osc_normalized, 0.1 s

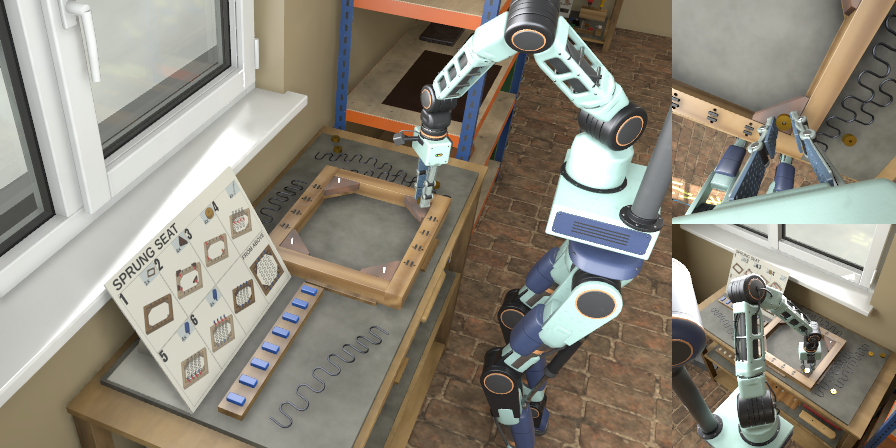R 412 32 82, 1 0 -100, 63 -78 0, 24. Base. Camera 126 1468 1070, 27 -75 -60, -93 -38 5

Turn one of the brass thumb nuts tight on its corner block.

[0.002, 0.007, 0.000, 0.000, 0.000, 0.326, 0.49, 0.000, 0.000, 0.000]
